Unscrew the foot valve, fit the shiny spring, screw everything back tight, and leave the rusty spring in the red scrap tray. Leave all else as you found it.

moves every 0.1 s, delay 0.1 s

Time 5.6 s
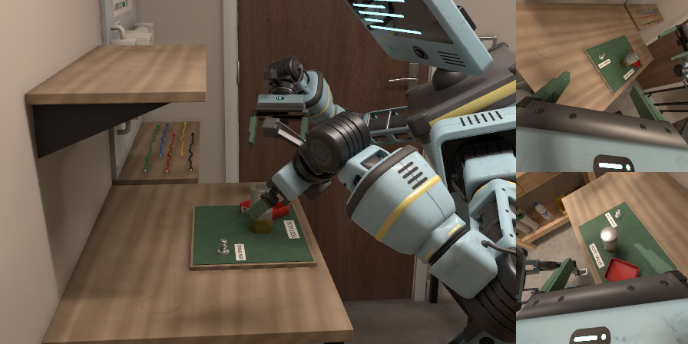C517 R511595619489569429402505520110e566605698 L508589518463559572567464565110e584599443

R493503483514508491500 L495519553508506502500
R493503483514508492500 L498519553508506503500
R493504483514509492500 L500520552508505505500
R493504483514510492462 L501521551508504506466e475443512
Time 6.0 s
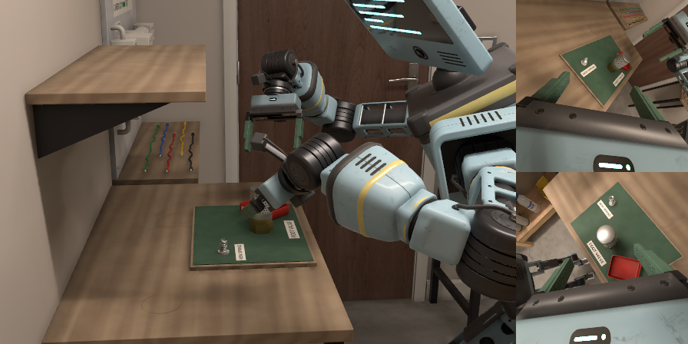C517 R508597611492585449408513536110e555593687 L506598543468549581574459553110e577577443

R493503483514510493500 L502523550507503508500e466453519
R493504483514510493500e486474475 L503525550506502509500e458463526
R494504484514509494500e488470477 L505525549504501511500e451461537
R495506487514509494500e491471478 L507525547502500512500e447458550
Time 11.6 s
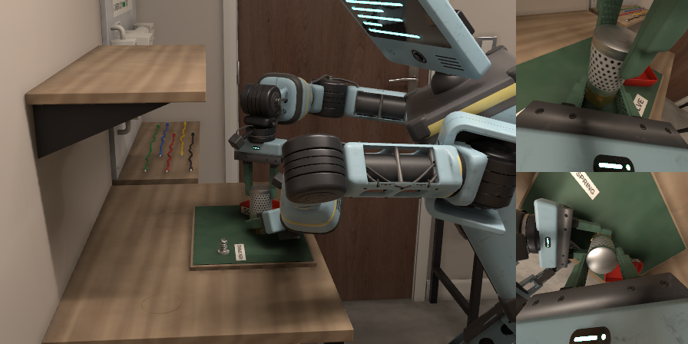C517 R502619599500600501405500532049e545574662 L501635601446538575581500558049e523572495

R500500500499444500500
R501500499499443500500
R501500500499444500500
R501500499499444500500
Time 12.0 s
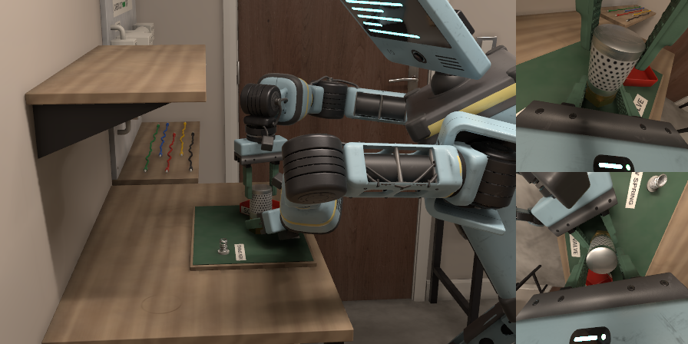C517 R502619599500600501412500452049e545575662 L501635601446538575581500558049e523572495

R500500500499444500500
R500500499500443500500
R500500500500444500500
R501500500500444500500
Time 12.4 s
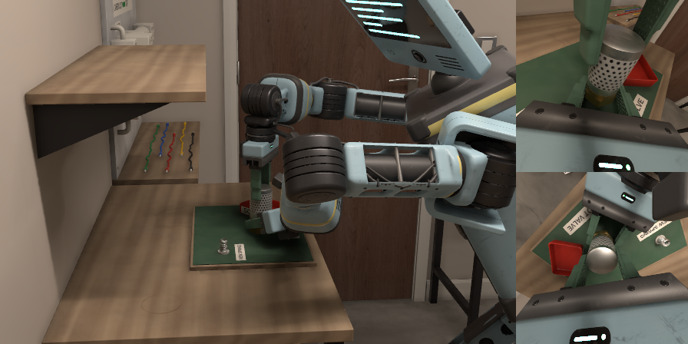C517 R502619599500600501486501401049e545576662 L501635601446538575581500558049e523572495

R501500500499444500500
R501500500500443500500
R500500500500447499500
R500500500500467499500
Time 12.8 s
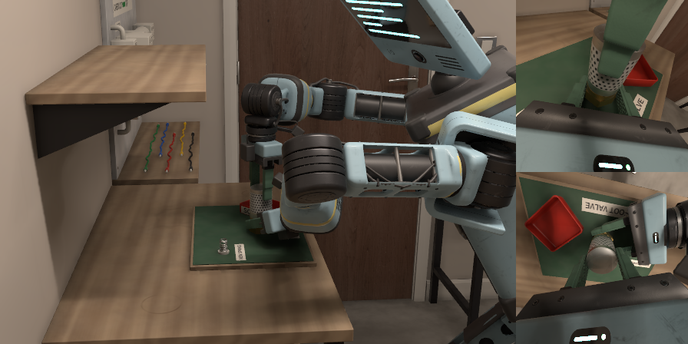C517 R502619598499600500564501423049e545576662 L501635601446538575581500558049e523572495

R501500500500488500500
hold
hold
R500500500500500499514
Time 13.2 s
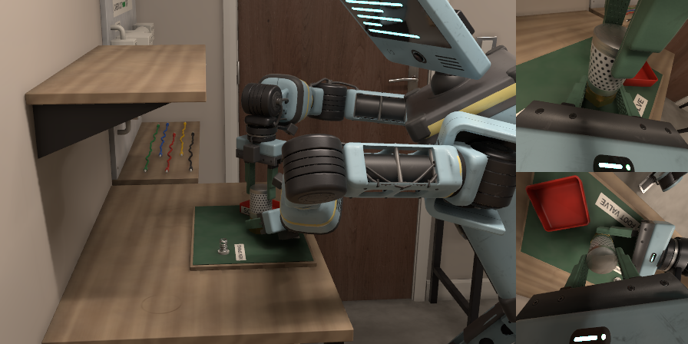C517 R502619598499600500577501437049e545576662 L501635601446538575581500558049e523572495

R500500500500504499500
R500500500500523499500
R500500500500542500500
R500500500500551500500e500496500
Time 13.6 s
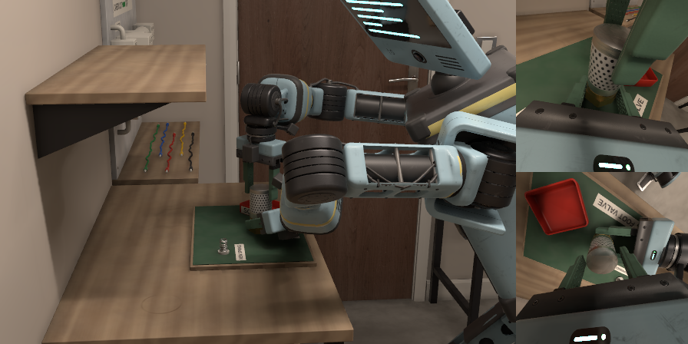C517 R502619599500600500562500421063e545576662 L501635601446538575581500558049e523572495

R500500500500552500500
R500500500500552500500
R500500500500552500500
R500500500499553500500
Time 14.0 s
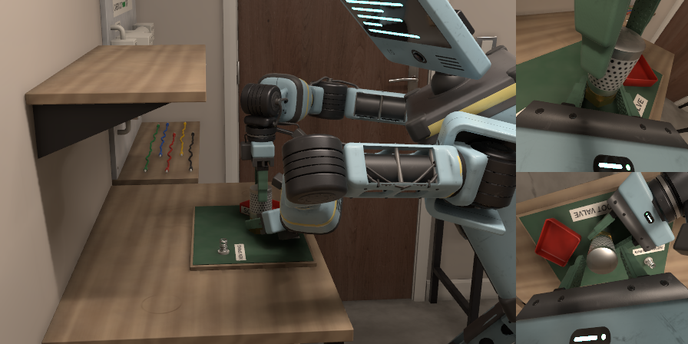C517 R502619598500600501490501401063e545575662 L501635601446538575581500558049e523572495

R500500500499552500500
R500500500500552499500
R500500500500552499500
R500500499500553500500
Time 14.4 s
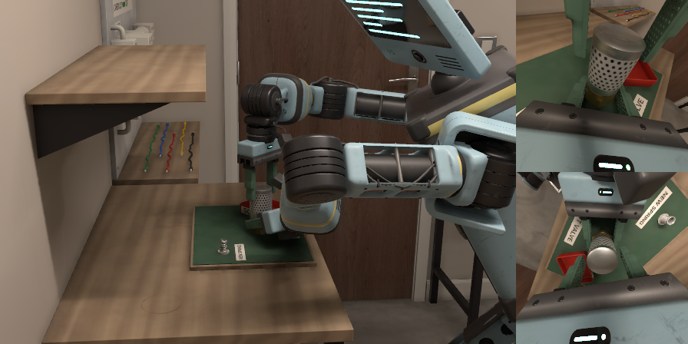C517 R502619599500600500423500436063e545575663 L501635601446538575581500558049e523572495

R500500500500552500500
R500500500500552500500
R500500500500552500500
R500500499500552500500
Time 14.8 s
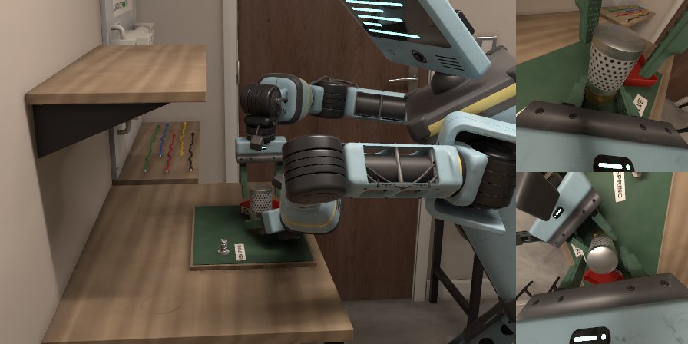C517 R502619599500600500400500508063e545575663 L501635601446538575581500558049e523572495

R500500500500552500500e501494501
R500500500500553499500
R500500500500552499500
R500501500500552500500
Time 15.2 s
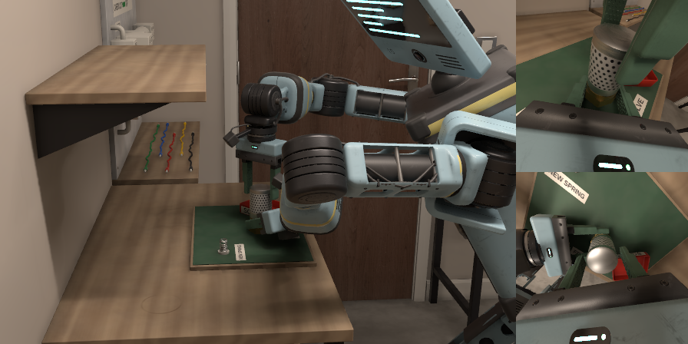C517 R502619599500600500427500568063e545573663 L501635601446538575581500558049e523572495

R500500500500552500500
R500500500500553500500
R500500500500552500500
R500500499500552500500
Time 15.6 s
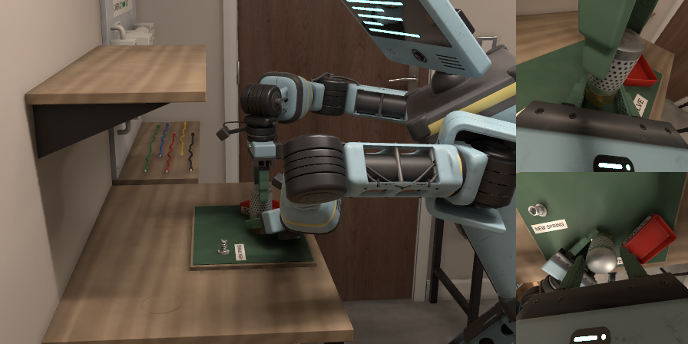C517 R502619599500600500505500600063e545572663 L501635601446538575581500558049e523572495

R500499500500553499500
R500499500500553499500
R500500500500549500460
R500500500500531500460
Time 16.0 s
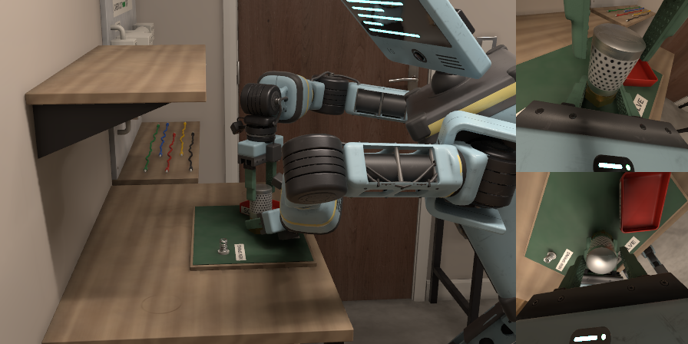C517 R502619599500600500573500568063e545571663 L501635601446538575581500558049e523572495

R500500500500512500460
R500500500500502500490
R500500500500500500490
R500500500500500500490
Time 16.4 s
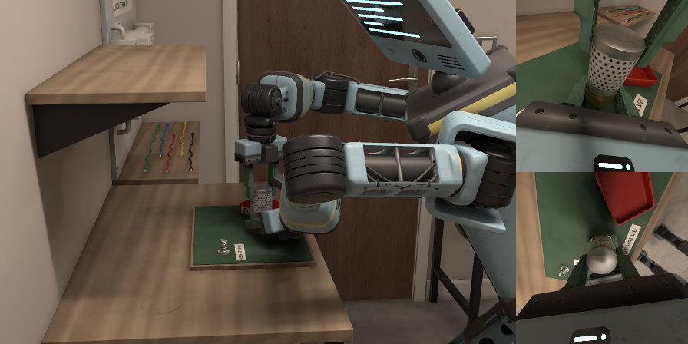C517 R502619598500600500585500553049e545571663 L501635601446538575581500558049e523572495

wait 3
R500500500500479500500
R500500500500457500500
R500500500500448500500
R500500500500448500500
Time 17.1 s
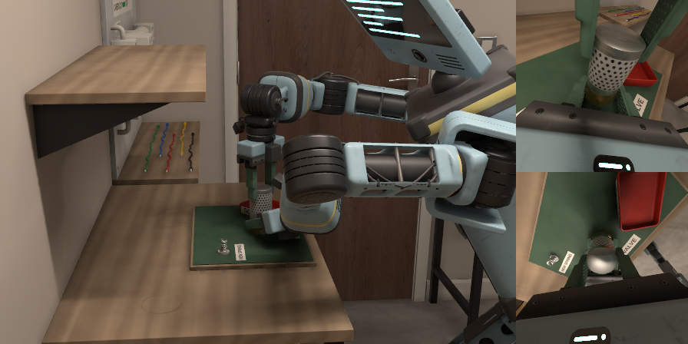C517 R502619598500600500549500587049e545572663 L501635601446538575581500558049e523572495

R500500500500447501500
R500500500500447501500
R500500500500447501500
R500500500500448500500
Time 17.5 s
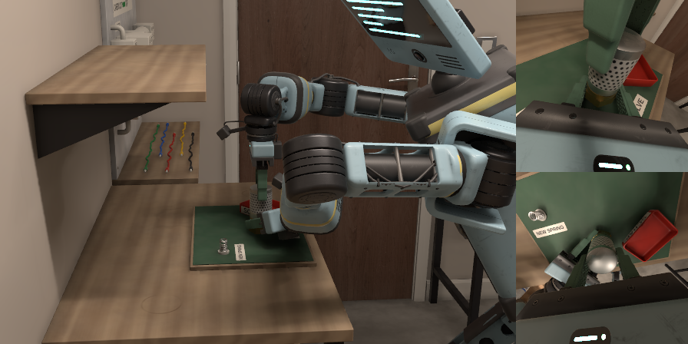C517 R503619598500600500474500597049e545573663 L501635601446538575581500558049e523572495

R500500500500448500500
R500500500500447501500
R500500500499447501500
R500500500499448500500
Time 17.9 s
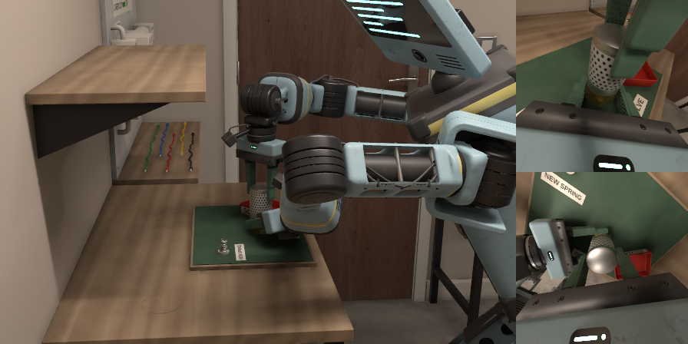C517 R503619599500600500414500551049e545574663 L501635601446538575581500558049e523572495

R500500500500448500500
R500500499500447500500
R500500499499447500500
R500500500499447500500
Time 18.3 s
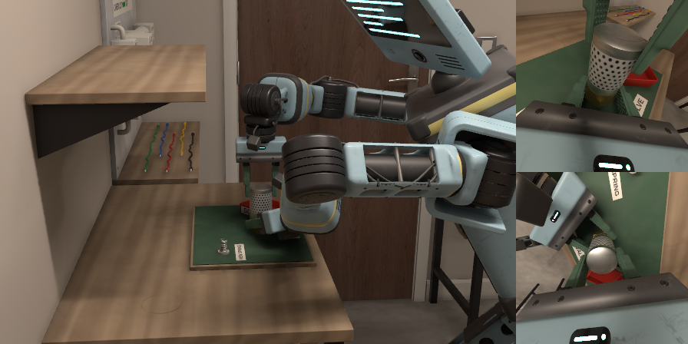C517 R502619599500600501401500486049e545575662 L501635601446538575581500558049e523572495

R501500500499447500500
R501500500499447500500
R500500500500447500500
R500500500500448500500
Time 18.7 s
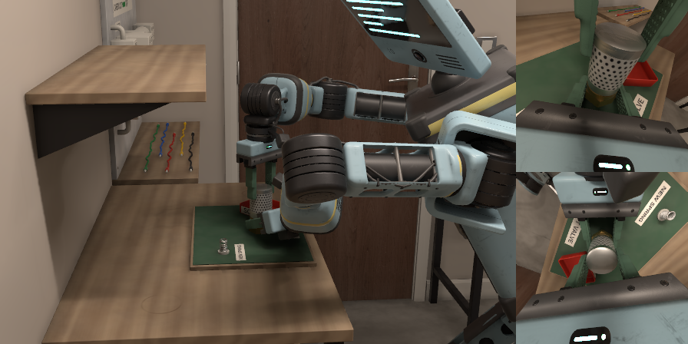C517 R502619599500600500448500415049e545575662 L501635601446538575581500558049e523572495

R500500500500448500500
R501500500499447500500
R501500500499447500500
R501500500500448500500
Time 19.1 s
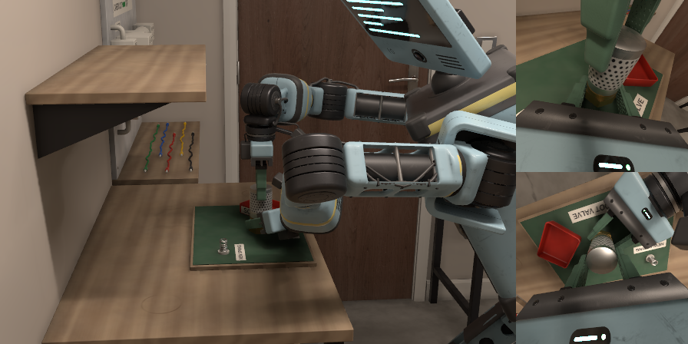C517 R502619599500600500522500403049e545576662 L501635601446538575581501558049e523572496

R501500500500447500500
R500500500500451500500
R500500500500469499500
hold
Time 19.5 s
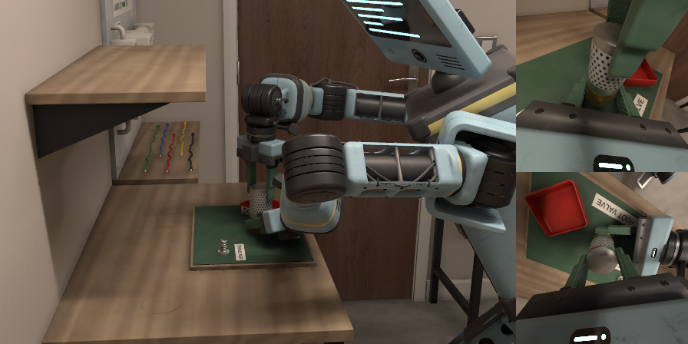C517 R502619598500600501577501436049e545576662 L501635601446538575581500558049e523572495

R501500500499498500500
hold
hold
R500500500500501499514
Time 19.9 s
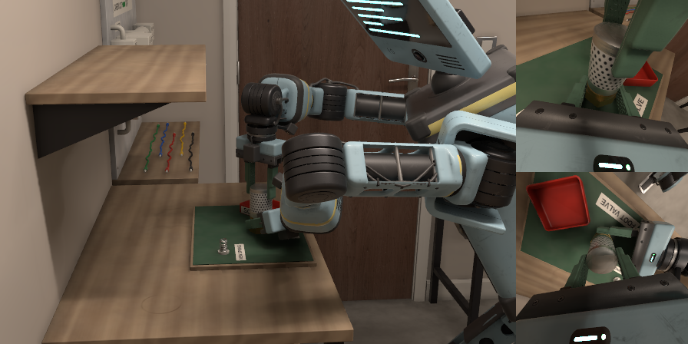C517 R502619598499600500578501437049e545576662 L501635601446538575581501558049e523572496

R500500500500505499500
R500500500499522500500
R500500500499541500500
R500500500500551499500e501496501
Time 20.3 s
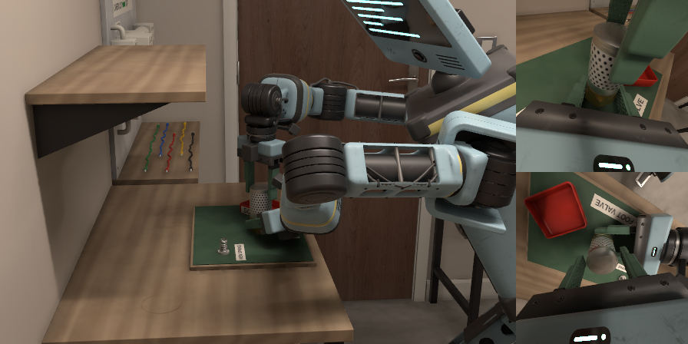C517 R503619599500600500562500422063e545576662 L501635601446538575581500558049e523572495

R500500500500552499500
R500500500500552500500
R500500500500552500500
R500500500500553500500
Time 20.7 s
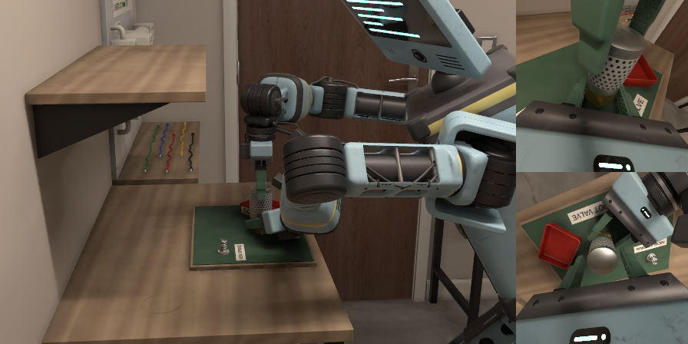C517 R502619599500600500481500402063e545575663 L501635601446538575581500558049e523572495

R500500499500553499500
R500500500500552499500
R500500500500552500500
R500500500500552500500
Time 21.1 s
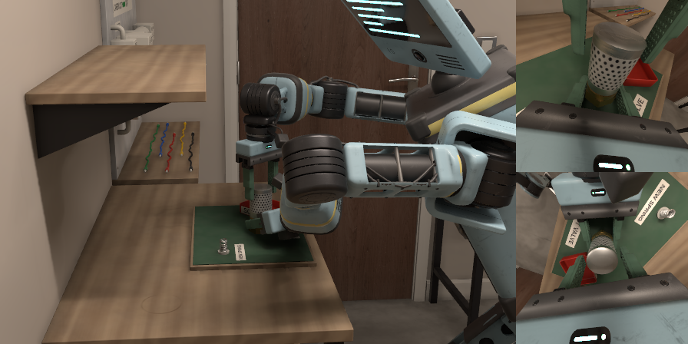C517 R502619599500600500418500443063e545575662 L501635601446538575581500558049e523572495

R500500500500552500500
R500500500500552500500
R500500500500553500500
R500500500500552500500
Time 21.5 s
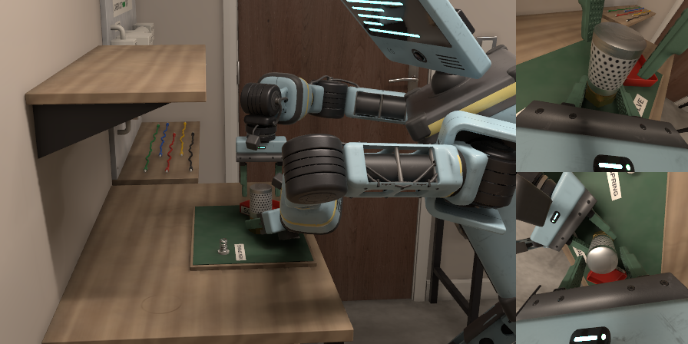C517 R502619599500600500400500507063e545574663 L501635601446538575581500558049e523572495

R500500500500552500500
R500500500500552500500e500496500
R500500500500552500500
R500500500500553499500
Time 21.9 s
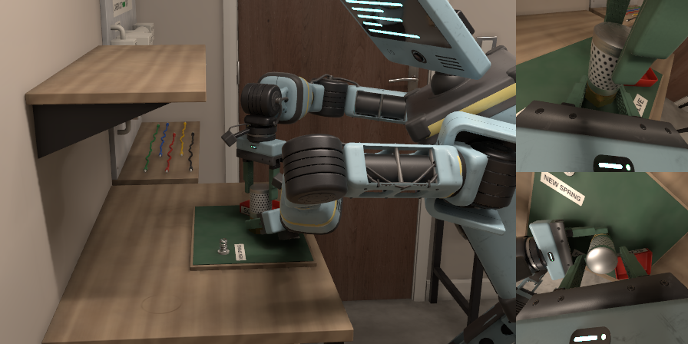C517 R503619599500600500441500581063e545573663 L501635601446538575581500558049e523572495

R500499500500553499500
R500500499500552500500
R500500499500552500500
R500500500500552500500
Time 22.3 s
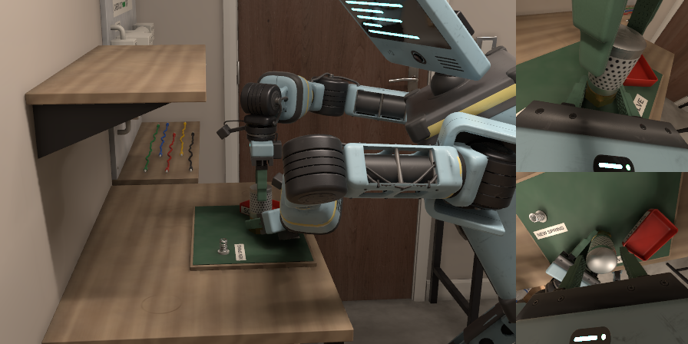C517 R502619598500600500514500599063e545573663 L501635601446538575581500558049e523572495

R500500500500552500500
R500500500500553500500
R500500500500549500460
R500500500500531500460
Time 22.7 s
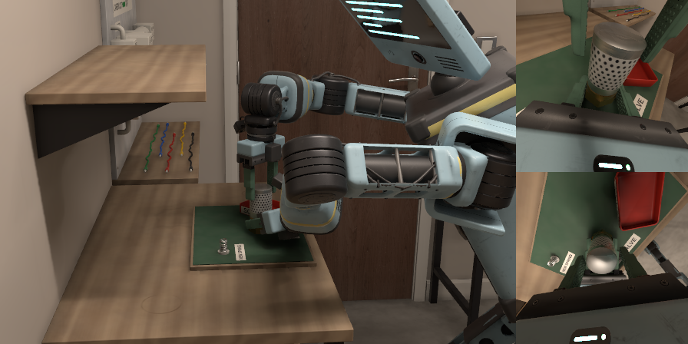C517 R502619598500600500573500568063e545572663 L501635601446538575581500558049e523572495

R500500500500512499460
R500500500500503499490
R501500500500500500490
R501500500500500500490
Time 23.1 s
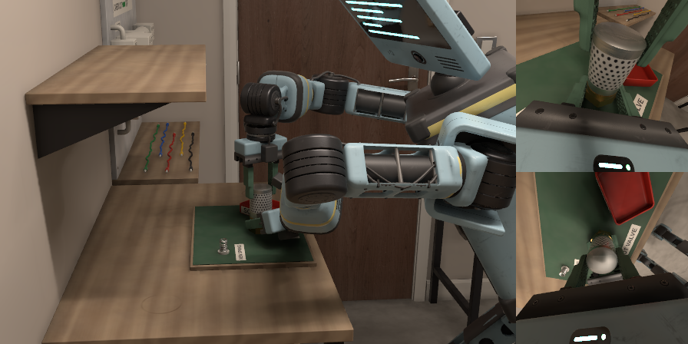C517 R502619598499600500585500553049e545571663 L501635601446538575581500558049e523572495

hold
hold
hold
R500500500500478500500e501498501
R500500500500457500500
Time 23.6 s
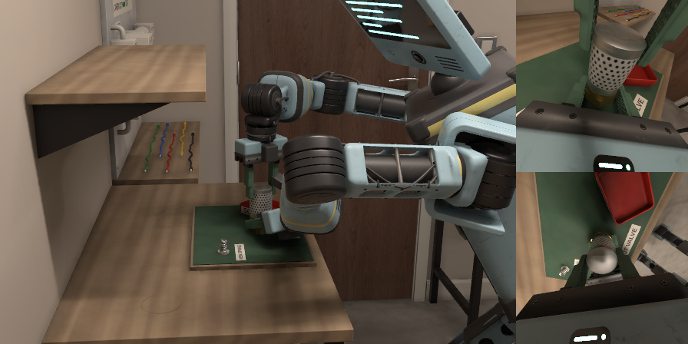C517 R502619598499600500578500563049e545571663 L501635601446538575581500558049e523572495

R500500500500448500500
R500500500500447500500
R500500501500447500500
R500500500500448500500
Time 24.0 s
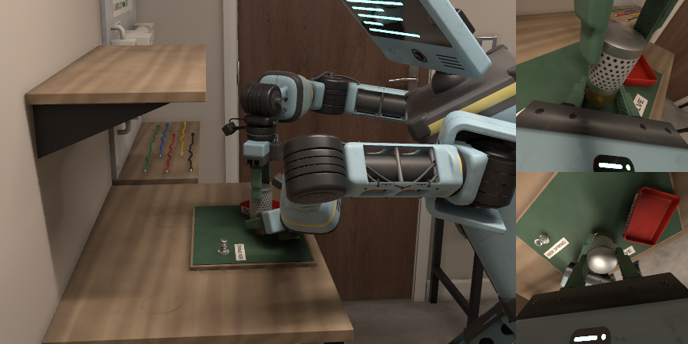C517 R502618598500600500522500598049e545572663 L501635601446538575581500558049e523572495

R500500500500448500500
R500500500500447501500
R500500500500447501500
R500500500500447500500
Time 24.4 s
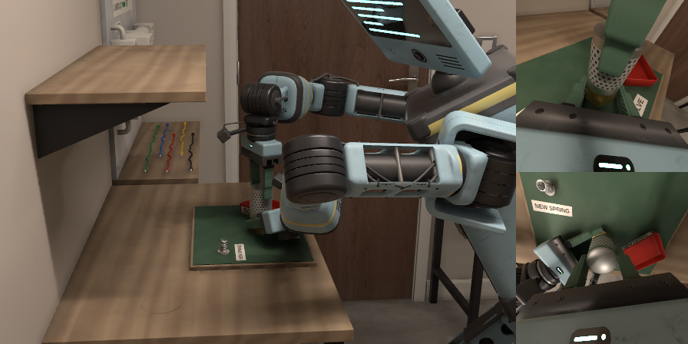C517 R503618598500600500439500579049e545573663 L501635601446538575581500558049e523572495

R500500500500447500500
R500500500500447501500
R500500500499448501500
R500500500499448500500
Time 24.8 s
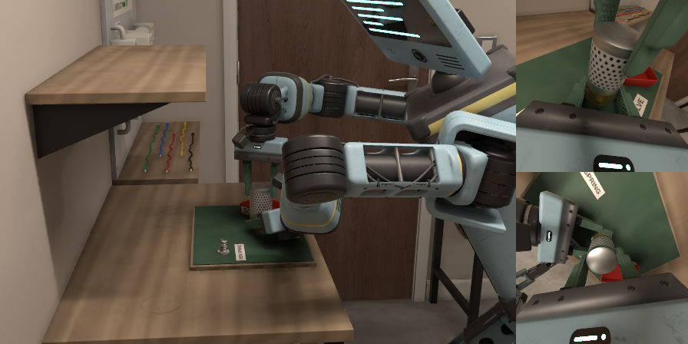C517 R502618599500600500401500514049e545574663 L501635601446538575581500558049e523572495

R500500500500447500500
R500500500500447500500
R500500500500448500500
R500500500499448500500
